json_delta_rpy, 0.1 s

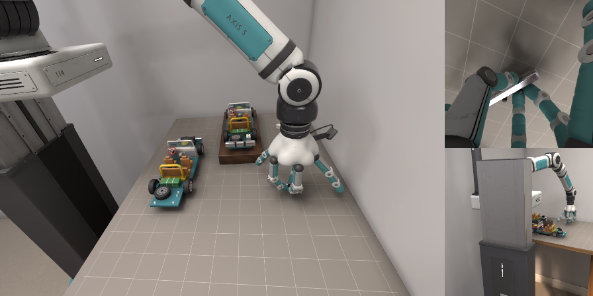R 698 -180 33, 1 1 -100, -59 -81 -1, 12, tips 0 -15 146, 103 -33 137, 8 11 146, -8 11 146, -104 -34 137. Base. Camera 571 -560 406, -6 84 -55, 99 0 -11

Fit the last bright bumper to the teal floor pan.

{"arm": {"position": {"x": -18.1, "y": -2.1, "z": 8.4}, "rotation": {"roll": 0.5, "pitch": -0.1, "yaw": 2.1}, "grip": 0.00, "index": {"index_x": -0.8, "index_y": 0.4, "index_z": 1.3}, "little": {"little_x": 1.2, "little_y": 0.8, "little_z": 0.7}}}
